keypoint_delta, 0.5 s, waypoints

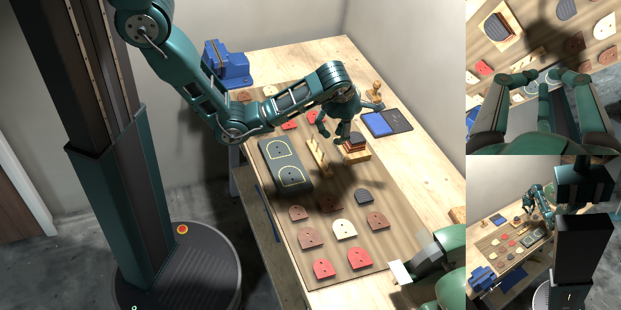R 266 834 806, 0 100 0, -71 0 -71, 20, tips 0 -18 152, 16 9 152, -16 9 152. Base. Camera 1870, -1 75 66, 100 1 0

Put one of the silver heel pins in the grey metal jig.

R502559502496500497503500503t500501500i500500500m499500500 B500500500
